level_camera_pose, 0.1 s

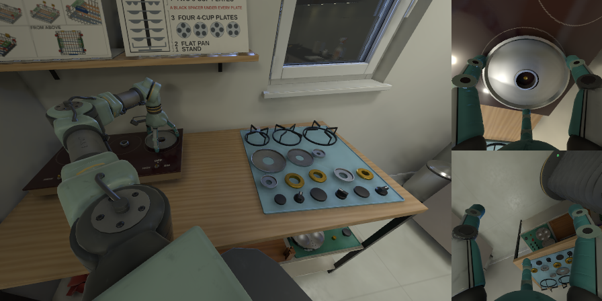R 452 255 -127, 0 100 0, -64 0 77, 142, tips 0 -82 147, 71 41 147, -71 41 147. L -311 467 644, -9 99 6, -87 -11 47, 137, tips 0 77 148, 67 -39 147, -66 -39 148. Base. Head 50 40. Camera 559, 0 65 76, 100 0 0
R613564218500600500436500577142t500500500i500500500m500500500 L422617411491599506413489547137t500500500i500500500m500500500 B500500500 E500500

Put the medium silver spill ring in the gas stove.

L422619411500600502412499548123t500473504i463521504m535521504
